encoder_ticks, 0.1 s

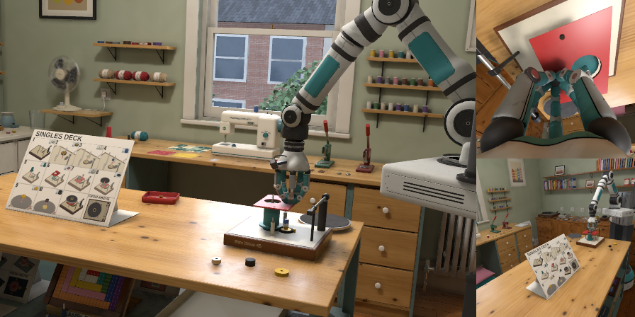R joints -17 32 113 0 35 61, 523 143 144, 0 0 -100, 72 -69 0, 9, tips 0 -13 146, 12 -4 147, 7 10 147, -7 10 146, -12 -4 147. Torso joints 781. Base. Camera -572 1287 538, 75 -64 -17, -64 -77 5
1853,2413,3336,2048,2444,2743,9,0,-13,146,12,-4,147,7,10,147,-7,10,146,-12,-4,147,781,0,0,2048

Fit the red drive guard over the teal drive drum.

1852,2416,3339,2043,2434,2755,0,0,-4,141,-2,1,138,-2,-2,138,0,-2,137,3,-1,138,781,0,0,2048
